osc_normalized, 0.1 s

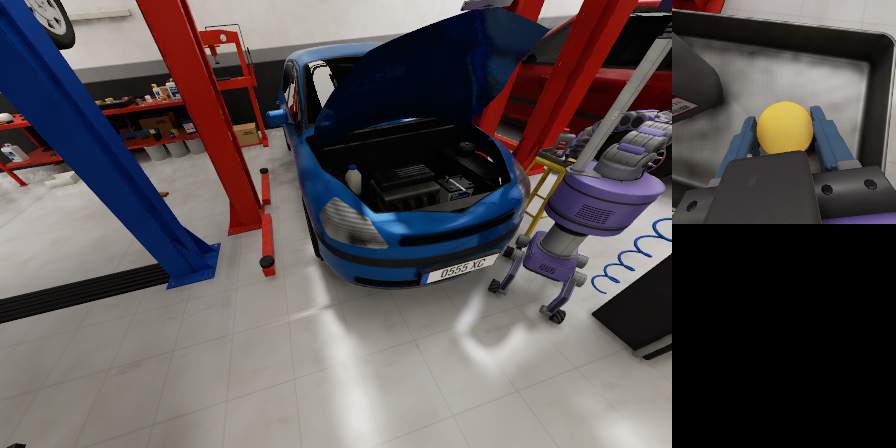R 758 99 682, 66 -15 -74, -21 -98 1, 56. Base. Camera -1645 349 1586, 54 54 -65, 66 -75 -8

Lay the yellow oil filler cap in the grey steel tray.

[0.001, 0.003, -0.002, 0.000, 0.000, 0.000, 0.02, 0.000, 0.000, 0.000]
